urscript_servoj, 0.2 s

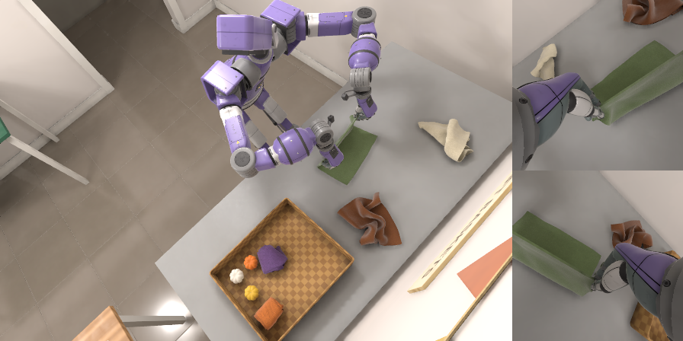R joints 111 43 -80 106 73 -89 62, 498 -130 121, -40 1 -92, 92 -1 -40, 0, tips 14 39 126, 19 51 126, 3 50 126, -13 47 122. L joints 116 41 -86 107 75 -86 66, 489 106 122, -40 0 -92, -92 1 40, 0, tips 15 -41 126, 19 -54 127, 4 -53 127, -12 -47 122. Torso joints 388. Base. Camera 817 -632 1311, -40 22 -89, 76 62 -19
servoj([1.9314, 0.7568, -1.3987, 1.8514, 1.2727, -1.5485, 1.0828]) # right
rq_move(255) # right
set_thumb([0.014, 0.039, 0.126]) # right
set_index([0.019, 0.051, 0.126]) # right
set_middle([0.003, 0.050, 0.126]) # right
set_ring([-0.013, 0.047, 0.122]) # right
servoj([2.0174, 0.7134, -1.5093, 1.8744, 1.3122, -1.4971, 1.1538]) # left
rq_move(255) # left
set_thumb([0.015, -0.041, 0.126]) # left
set_index([0.019, -0.054, 0.127]) # left
set_middle([0.004, -0.053, 0.127]) # left
set_ring([-0.012, -0.047, 0.122]) # left
set_torso([0.388])
set_base([0.000, 0.000, 0.0000])

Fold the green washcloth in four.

servoj([1.9157, 0.6918, -1.4023, 1.6915, 1.2864, -1.5590, 1.0984]) # right
set_thumb([0.018, 0.066, 0.115]) # right
set_index([0.019, 0.036, 0.120]) # right
set_middle([0.004, 0.042, 0.122]) # right
set_ring([-0.012, 0.048, 0.122]) # right
servoj([1.9976, 0.6536, -1.5162, 1.7260, 1.3340, -1.5101, 1.1776]) # left
set_thumb([0.018, -0.070, 0.115]) # left
set_index([0.020, -0.037, 0.120]) # left
set_middle([0.005, -0.043, 0.122]) # left
set_base([0.000, 0.000, -0.0001])
